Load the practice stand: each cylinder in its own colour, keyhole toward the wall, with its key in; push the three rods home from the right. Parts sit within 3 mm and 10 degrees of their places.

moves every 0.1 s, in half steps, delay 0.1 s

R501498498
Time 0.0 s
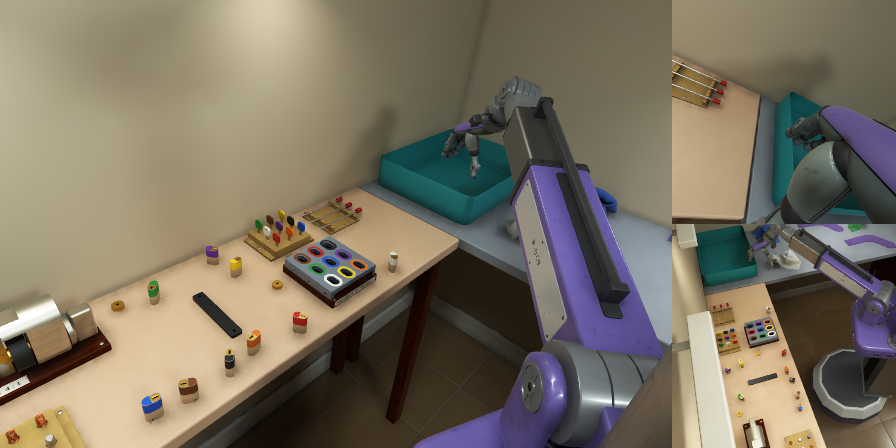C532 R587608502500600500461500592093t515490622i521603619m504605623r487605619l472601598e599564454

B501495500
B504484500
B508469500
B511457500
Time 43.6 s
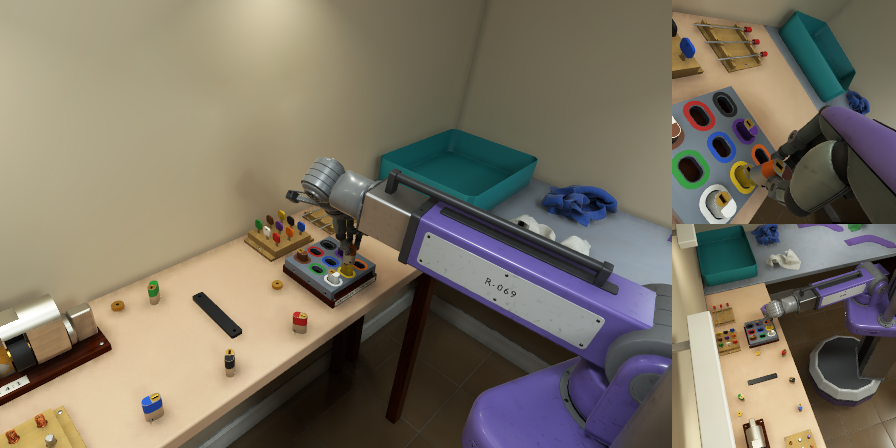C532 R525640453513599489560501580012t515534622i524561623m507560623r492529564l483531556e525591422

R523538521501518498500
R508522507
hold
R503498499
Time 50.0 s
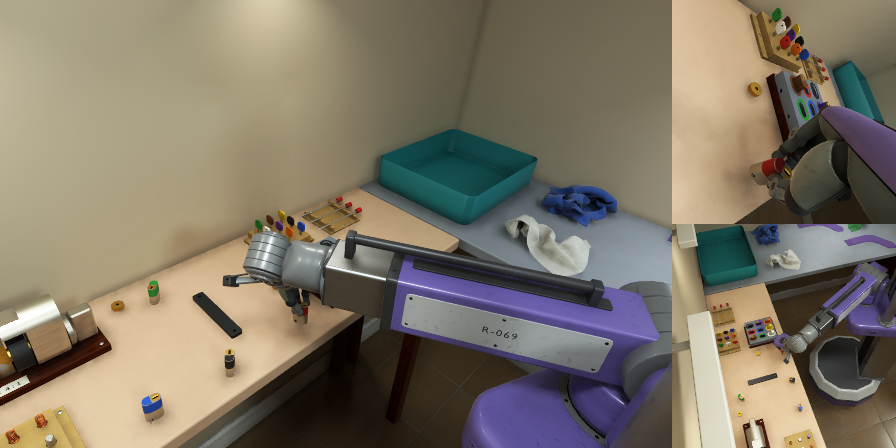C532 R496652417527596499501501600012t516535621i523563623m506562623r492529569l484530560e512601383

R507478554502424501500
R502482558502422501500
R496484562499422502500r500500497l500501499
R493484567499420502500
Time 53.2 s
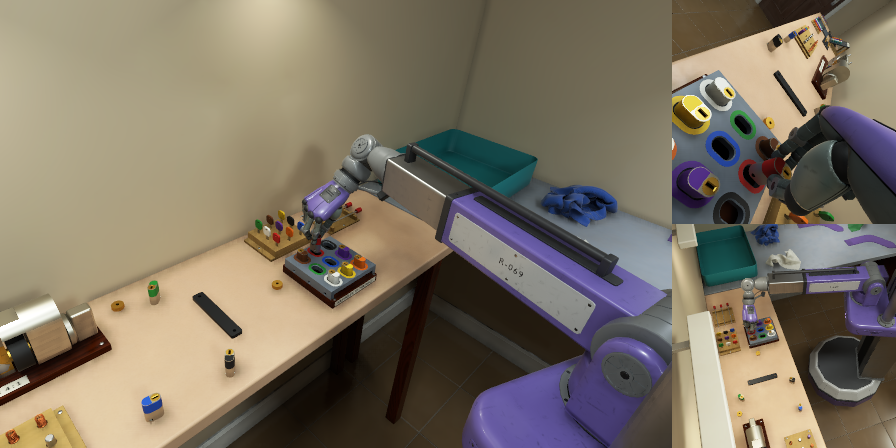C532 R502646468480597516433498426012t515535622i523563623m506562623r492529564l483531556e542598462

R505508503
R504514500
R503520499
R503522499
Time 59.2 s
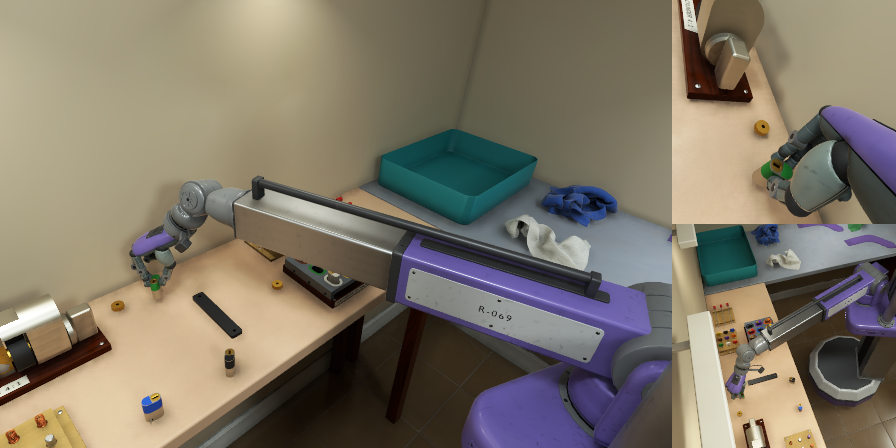C532 R421653430500600500400500509012t515534622i523561623m506561622r492529569l484530559e472602420

R600472525502576501500
R605482525502580501500r500500496l500501498
R605486525500580500500
R603488524500580500500
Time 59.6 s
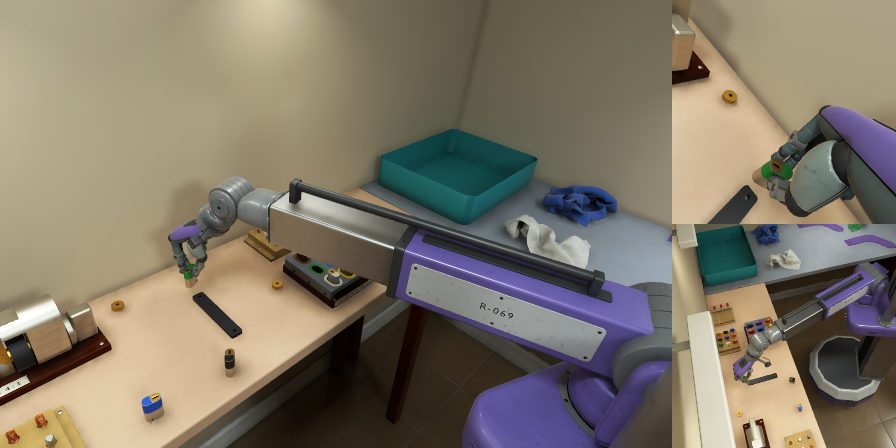C532 R441649435499600499419500558012t514534622i523561623m506561622r492528566l483531557e489599411

R604488527501582498500r500500497
R604488527501582498500
R602486526502580496500
R605486525502580496500
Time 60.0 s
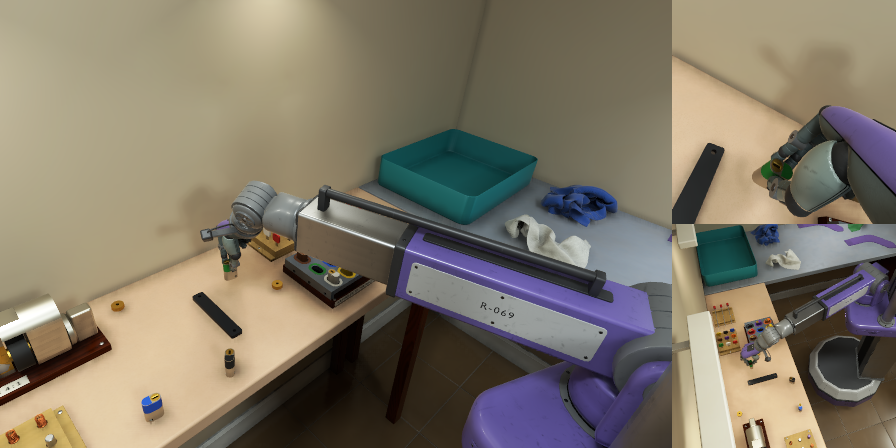C532 R464647440499600500468500595012t514534622i523561623m506561622r492528565l483531556e499597405

R605486525501582498500
R604488527501582498500
R602488526499580497500
R602490526499580497500
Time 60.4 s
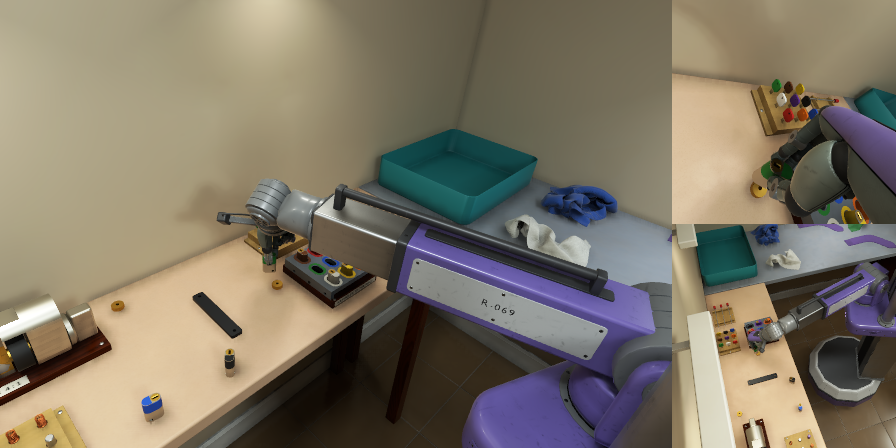C532 R484645445499600500523501597012t514534622i523561623m506561622r492528565l483531556e504595406

R604490527499580497500
R599494524499578497500
R578502520499562497500
R552510513499540497500
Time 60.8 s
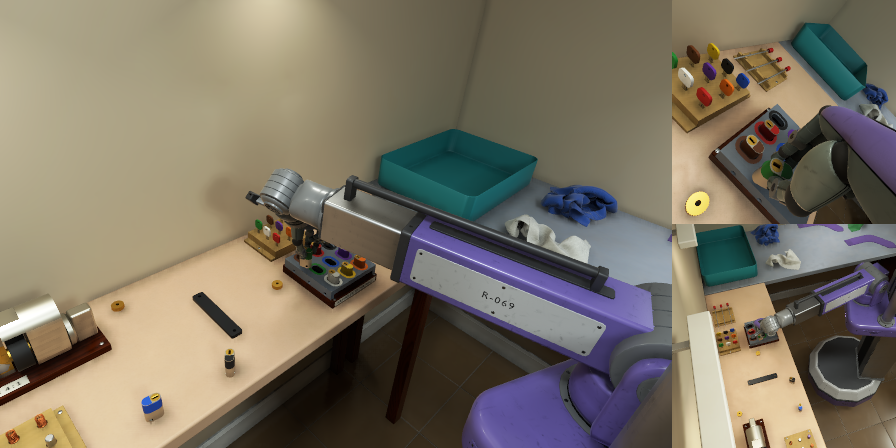C532 R500644449499600500562501578012t514534622i523561623m506561622r492528565l483531556e508595413

R527510508499522497500
R512504502
R504500500
hold
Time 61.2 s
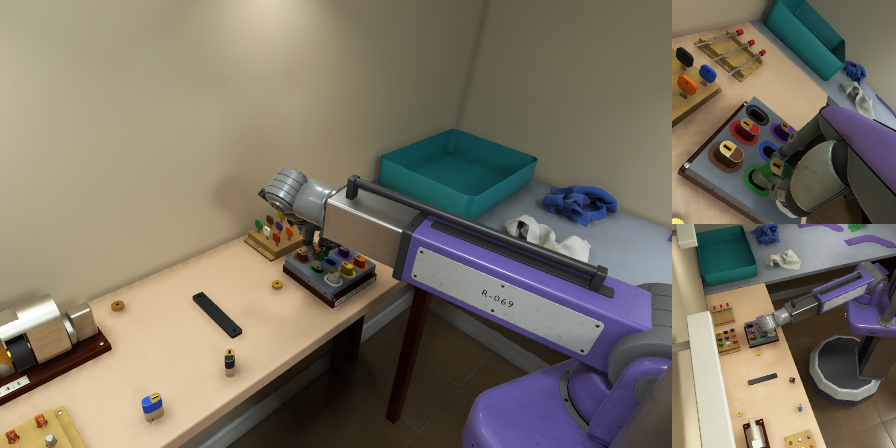C532 R504646450500600500570500572012t514534622i523561623m506561622r492528565l483531556e509596415

hold
hold
R503502499504508497500
R501506498505514498500
R500512500505512498500
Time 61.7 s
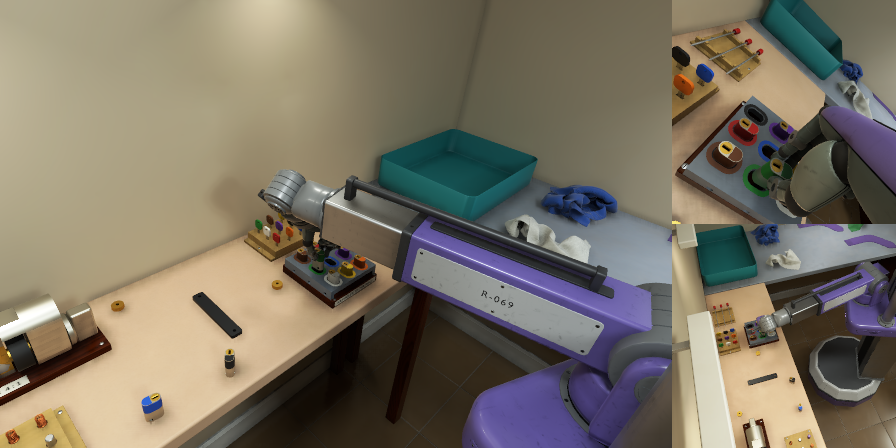C532 R504647450501600502574498567012t514534622i523561623m506561622r492528565l483531556e507597415

R503516499
R503520499
R503522499
R503520499
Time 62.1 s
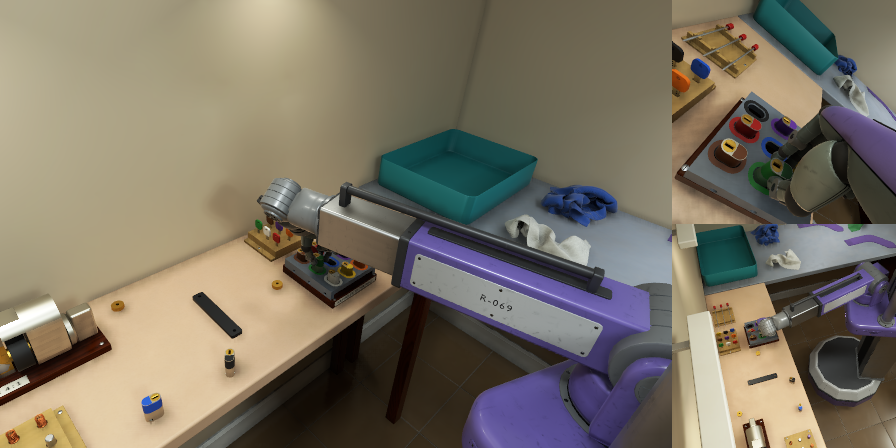C532 R504651450502600503575497567012t514534622i523561623m506561622r492528565l483531556e507601415

R503516499
R503508499
hold
hold
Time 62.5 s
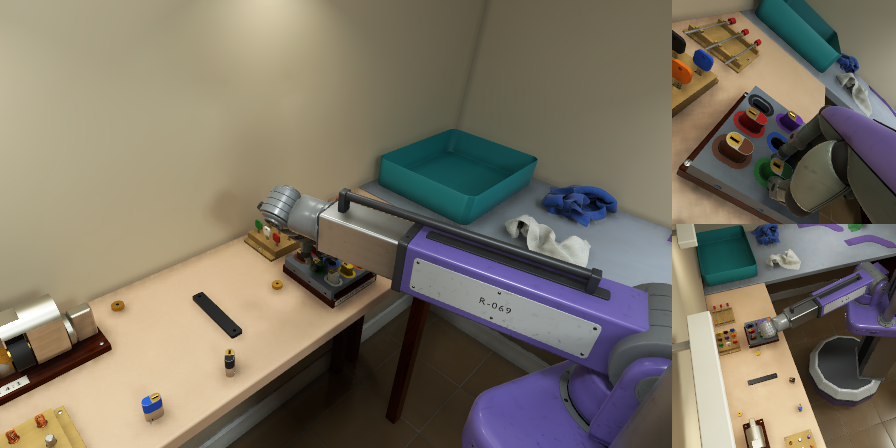C532 R504653450501600503575497567012t514534622i523561623m506561622r492528565l483531556e507603415

R502500501t501511496i500495499m500495498
Rt500504499i500498500m500498500r500500499
Rt500499500i500501500m500501500r500501500
Rr499500500
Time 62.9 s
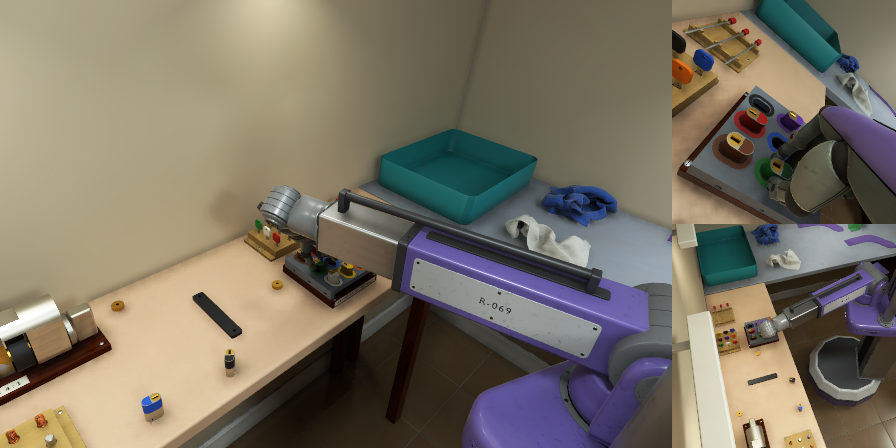C532 R504654451502600503575497567015t514532622i524562623m506562623r492529565l483531556e507603415

R501500498i500501500m500501499r500500499
R501496498t500499500i500501500m500501500r500500499
R501474498t500497500i500504500m500503500
R498452492500496500500t500493500i500508500m500506500r500500503l500500502
R477448463498480499500t501494500i500506500r500501507l500500507
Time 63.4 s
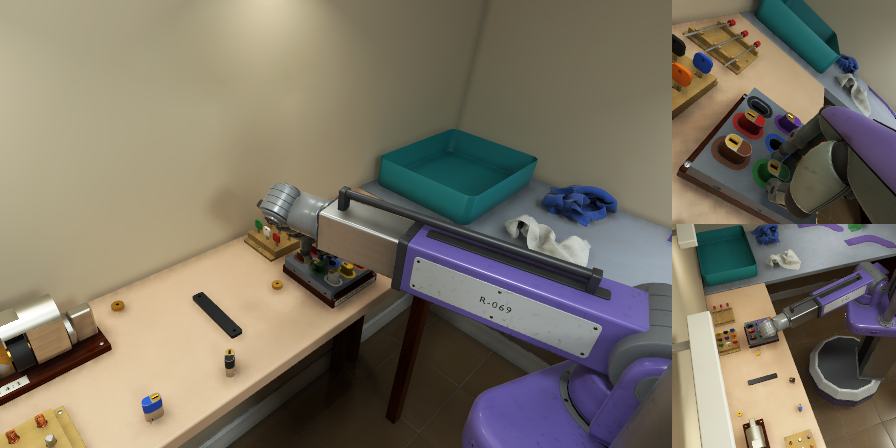C532 R503649450502600503574497567021t514530622i524566623m506566623r492529566l483531557e506600414

R452460429495464497500m500503500r500501505l499500510
R433482405494452494500t501499500l500499508
R428500395495448493500r499501503l499501506
R425510391495446493500r499501503l500501506
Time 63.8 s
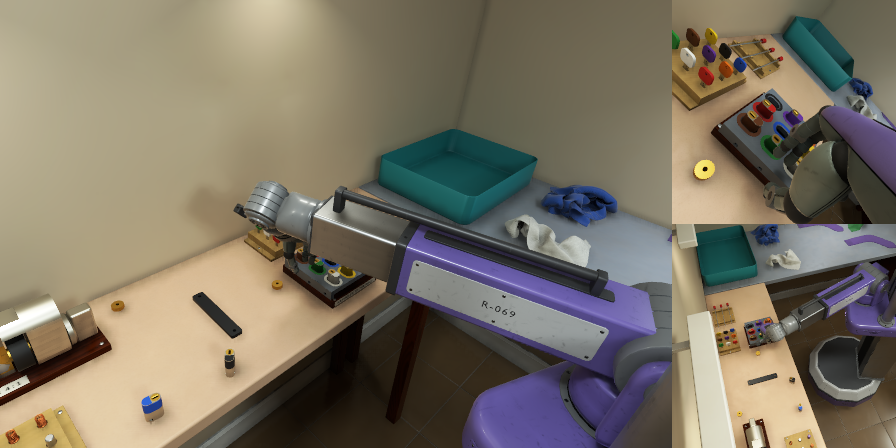C532 R491645433505600501551497586028t515526622i524569623m506569622r492530572l482531566e501596397

R423510390495444493500r499501503
R423510390495444493500r500501503l501501502
R425510391495444493500r500501503l501501502
R425510391496446491500
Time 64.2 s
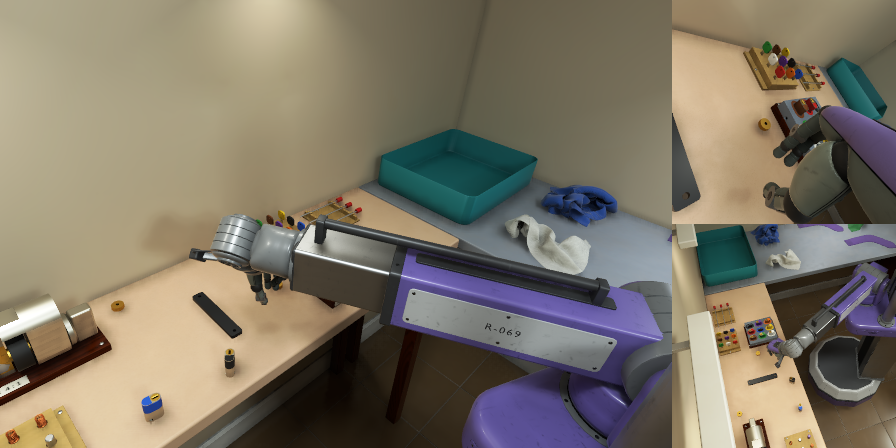C532 R475647411511599501515498599028t515526622i524569623m506569623r491531577l482532569e494598377

R423512390498444492500r500500501
R421512389498444492500
R423512390499446493500
R422510387500444491500
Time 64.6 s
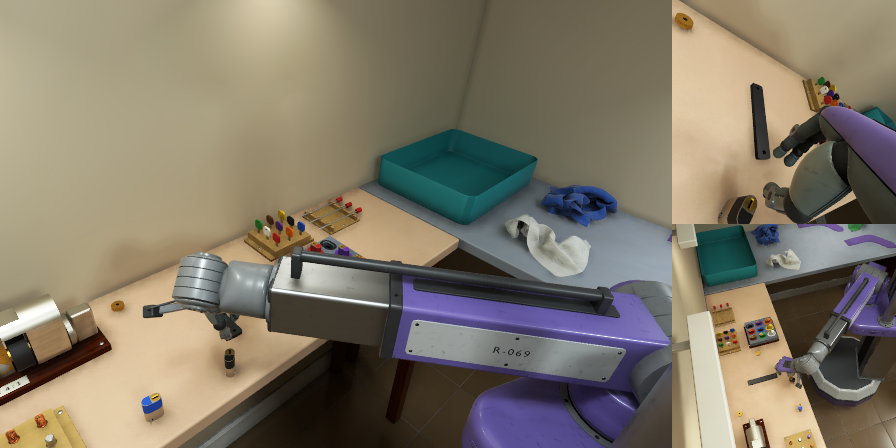C532 R460650389517598506476499597028t515526622i524569623m506569623r491531578l482532570e487600358

R426510389502444492500
R429510393502446492500
R434512400501450494500
R445508420500460496500
